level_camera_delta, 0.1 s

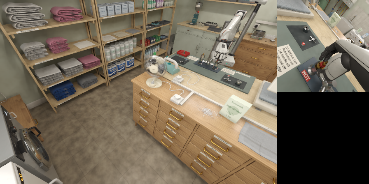R 939 676 1324, -1 100 1, -32 0 -95, 36, tips 21 38 176, 34 95 178, 9 95 178, -14 57 94, -31 55 84. Base. Camera 1662, 2 66 75, 100 -2 0

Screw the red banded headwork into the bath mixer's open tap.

R500500501499474500499t500500500i500501500m500500500r500501500l501500500 B500500500
